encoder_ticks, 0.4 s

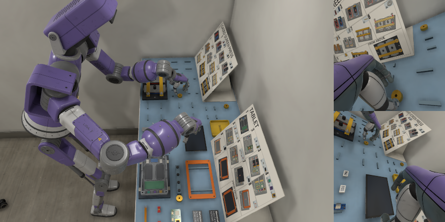R joints 87 47 -74 87 90 -54 -27, 551 -146 123, 0 0 -100, 51 86 0, 36, tips 15 11 112, 15 82 114, 6 43 74, -10 40 66. L joints 40 16 -16 101 -6 -90 45, 533 224 48, -1 0 -100, -86 -51 1, 35, tips 15 -22 124, 24 -73 125, 6 -72 125, -10 -40 65. Torso joints 476. Base. Camera 429 -907 1112, 2 68 -74, 100 -2 0
3033,2577,1210,3036,3067,1436,1744,36,15,11,112,15,82,114,6,43,74,-10,40,66,2504,2225,1863,3194,1981,1028,2555,35,15,-22,124,24,-73,125,6,-72,125,-10,-40,65,476,0,0,2048

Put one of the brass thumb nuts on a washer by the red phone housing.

3033,2577,1210,3036,3067,1436,1743,36,15,11,112,15,82,113,6,43,74,-10,40,65,2485,2222,1862,3168,1969,1069,2570,39,15,-20,125,24,-74,125,6,-74,125,-10,-41,67,476,0,0,2048
